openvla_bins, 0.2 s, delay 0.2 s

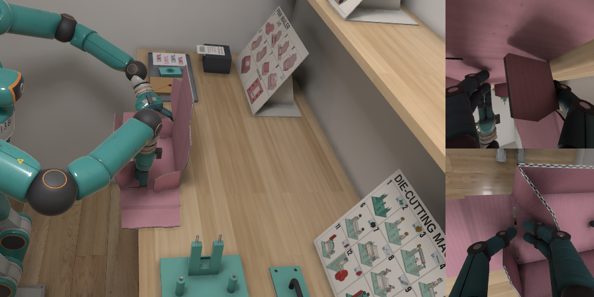R -229 86 1250, -19 63 75, -15 -77 62, 9, tips 0 -13 145, 12 12 146, -12 13 146. L -198 -41 1418, 37 91 -18, 89 -30 34, 99, tips 0 58 145, 12 -58 147, -12 -58 147. Base. Camera 1723, 13 -78 -62

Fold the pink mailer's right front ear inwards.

124 126 133 126 127 129 19 128 128 128 128 128 128 128 128 128 128 128 128 128 128 128 196 128 128 128 128 128 128 128 128 128 128 128 128
